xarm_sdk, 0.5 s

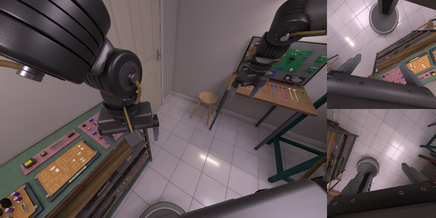R 450 -446 385, 0 0 -100, 0 -100 0, 110. L 315 27 405, 0 0 -100, 0 100 0, 110. Base. Head -12 44. Camera 130 -19 693, 71 -15 -69, -21 -98 0
right.set_servo_cartesian([449.5, -446.4, 384.9, -179.9, -0.1, 0.0])
right.set_gripper_position(850)
left.set_servo_cartesian([314.9, 26.6, 404.8, 179.9, 0.0, -179.9])
left.set_gripper_position(850)
base.move(0.0, 0.0, 0.0)
head.move(-12.1, 43.8)

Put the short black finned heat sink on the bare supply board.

right.set_servo_cartesian([451.0, -444.0, 385.0, -180.0, 0.0, 0.0])
left.set_servo_cartesian([315.6, 28.3, 404.6, 180.0, 0.0, -179.9])
base.move(69.3, -0.5, -0.8)
